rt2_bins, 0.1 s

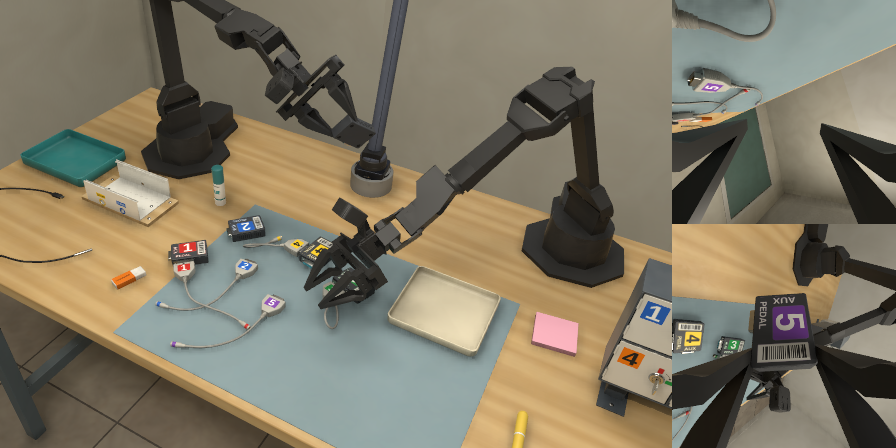R 219 -7 273, 12 78 -62, -16 63 76, 49. L 473 47 95, 72 -57 -41, 69 67 28, 66. Camera 1156 304 828, -74 -25 -62, -35 94 4

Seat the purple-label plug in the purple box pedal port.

0 128 128 128 128 128 128 104 129 127 128 118 134 136 0
